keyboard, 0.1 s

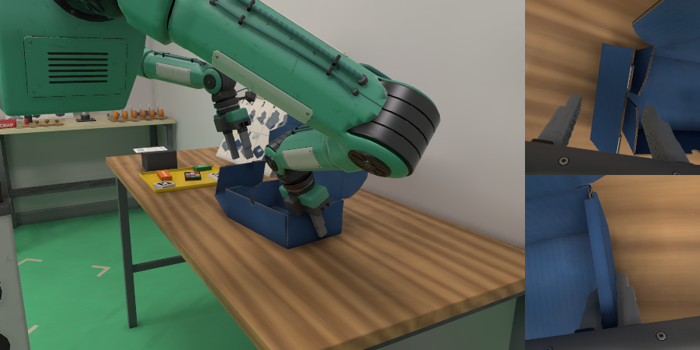R 126 367 947, 37 90 25, 58 -1 -82, 9. L -57 246 1198, 27 96 -4, 54 -19 -82, 65. Base. Camera 392, 0 25 97, 100 0 0

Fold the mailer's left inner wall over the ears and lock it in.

R> x3 L> a5 f5 w8 k4 e1 l2
